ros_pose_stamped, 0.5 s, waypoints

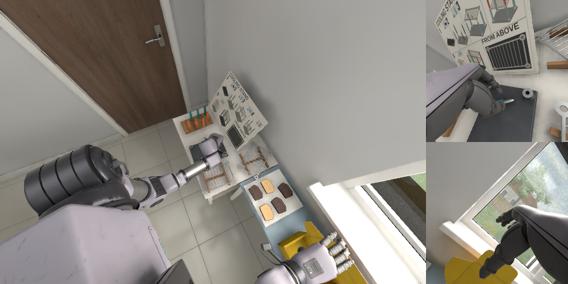R 427 -211 1128, 62 -24 -74, 75 -7 65, 96, tips 15 -12 123, 26 105 124, 5 106 125, -16 106 122, -40 102 103. L 445 355 836, 0 0 -100, -85 -52 0, 8, tips 15 -31 124, 22 -63 126, 5 -44 74, -11 -40 66, -27 -38 60. Base. Head 55 65. Camera 195 50 1722, 24 35 -90, 82 -57 0
right_pose: {position: {x: 0.4266, y: -0.2111, z: 1.1282}, orientation: {x: 0.710, y: 0.606, z: 0.171, w: 0.314}}
right_gripper: {position: 0.0960}
right_thumb: {thumb_x: 0.0150, thumb_y: -0.0120, thumb_z: 0.1231}
right_index: {index_x: 0.0259, index_y: 0.1054, index_z: 0.1244}
right_middle: {middle_x: 0.0050, middle_y: 0.1063, middle_z: 0.1253}
right_ring: {ring_x: -0.0161, ring_y: 0.1062, ring_z: 0.1217}
right_little: {little_x: -0.0397, little_y: 0.1020, little_z: 0.1032}
left_pose: {position: {x: 0.4447, y: 0.3548, z: 0.8359}, orientation: {x: -0.872, y: 0.490, z: -0.002, w: 0.000}}
left_gripper: {position: 0.0076}
left_thumb: {thumb_x: 0.0149, thumb_y: -0.0306, thumb_z: 0.1244}
left_index: {index_x: 0.0218, index_y: -0.0627, index_z: 0.1257}
left_middle: {middle_x: 0.0050, middle_y: -0.0437, middle_z: 0.0740}
left_ring: {ring_x: -0.0113, ring_y: -0.0400, ring_z: 0.0658}
left_little: {little_x: -0.0271, little_y: -0.0377, little_z: 0.0595}
base: {forward: 0.0000, left: 0.0000, turn_left: 0.000}
head: {pan: 0.966, tilt: 1.127}

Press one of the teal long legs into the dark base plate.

left_pose: {position: {x: 0.4444, y: 0.3541, z: 0.8233}, orientation: {x: -0.872, y: 0.490, z: -0.002, w: 0.001}}
left_gripper: {position: 0.0077}
left_thumb: {thumb_x: 0.0150, thumb_y: -0.0304, thumb_z: 0.1244}
left_index: {index_x: 0.0217, index_y: -0.0628, index_z: 0.1257}
left_middle: {middle_x: 0.0050, middle_y: -0.0437, middle_z: 0.0741}
left_ring: {ring_x: -0.0114, ring_y: -0.0400, ring_z: 0.0659}
left_little: {little_x: -0.0271, little_y: -0.0376, little_z: 0.0596}
base: {forward: -0.0001, left: 0.0003, turn_left: 0.000}
head: {pan: 0.963, tilt: 1.127}
